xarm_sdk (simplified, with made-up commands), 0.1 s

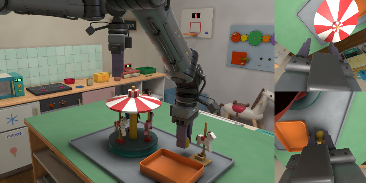R 358 -162 54, 0 0 -100, 97 24 0, 30. L 281 65 252, 0 1 -100, -71 -71 -1, 63. Base. Camera -203 -550 398, 66 71 -27, 73 -68 1
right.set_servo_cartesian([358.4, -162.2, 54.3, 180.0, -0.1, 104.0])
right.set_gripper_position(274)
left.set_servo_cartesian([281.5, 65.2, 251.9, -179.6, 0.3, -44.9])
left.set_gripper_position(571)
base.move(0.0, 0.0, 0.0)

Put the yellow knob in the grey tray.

right.set_servo_cartesian([357.7, -161.4, 36.0, 180.0, -0.1, 100.6])
right.set_gripper_position(145)
left.set_servo_cartesian([281.7, 17.6, 249.4, -180.0, 0.0, -44.9])
base.move(-0.1, -0.2, 0.0)
